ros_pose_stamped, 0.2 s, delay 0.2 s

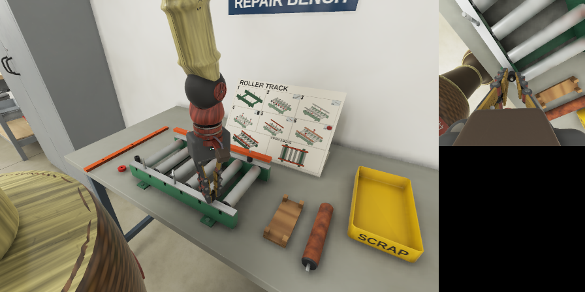R 435 61 99, 0 0 -100, 96 -28 0, 18. Camera 174 -271 498, 56 64 -52, 74 -67 -3
pose: {position: {x: 0.4346, y: 0.0611, z: 0.0990}, orientation: {x: -0.801, y: -0.599, z: 0.000, w: 0.001}}
gripper: {position: 0.0176}

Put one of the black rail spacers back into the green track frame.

pose: {position: {x: 0.4346, y: 0.0609, z: 0.0888}, orientation: {x: -0.801, y: -0.599, z: -0.001, w: 0.001}}
gripper: {position: 0.0129}
